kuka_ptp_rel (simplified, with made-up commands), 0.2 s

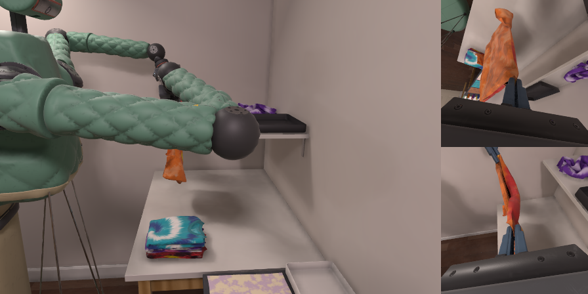R joints 83 19 -78 128 -118 55 26, 511 266 1286, 14 79 -60, 99 -9 11, 4. L joints 45 115 -42 128 125 -54 -58, 515 533 1317, 39 -40 -83, 90 38 24, 3. Torso joints 824. Base. Camera 442 -1033 1472, 19 94 -27, 98 -19 2

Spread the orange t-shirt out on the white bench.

R: PTP_REL {A1 0.83, A2 -1.03, A3 0.36, A4 -0.55, A5 0.33, A6 0.97, A7 0.54}
R: GRIP(6.0)
L: PTP_REL {A1 1.40, A2 -0.72, A3 -1.61, A4 -1.74, A5 1.05, A6 -2.66, A7 -7.23}
L: GRIP(0.4)
